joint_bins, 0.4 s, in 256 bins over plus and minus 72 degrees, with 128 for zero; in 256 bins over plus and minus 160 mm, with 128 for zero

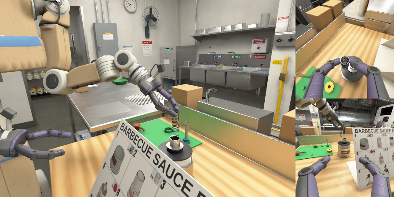R joints 1 -5 -39 77 -21 -4 83, 337 152 203, 47 86 -20, 88 -48 0, 75, tips 0 -46 146, 0 45 146. L joints 11 -12 35 110 4 -66 65, 465 463 239, 69 26 -68, 35 -94 0, 18, tips 0 19 146, 0 -17 146. Torso joints 745. Camera 806 59 436, -73 63 -28, 66 75 -5

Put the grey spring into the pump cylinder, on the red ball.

128 128 128 128 128 128 128 151 128 128 128 128 128 128 128 131 114 125 141 129 126 7 128 128 128 128 128 128 128
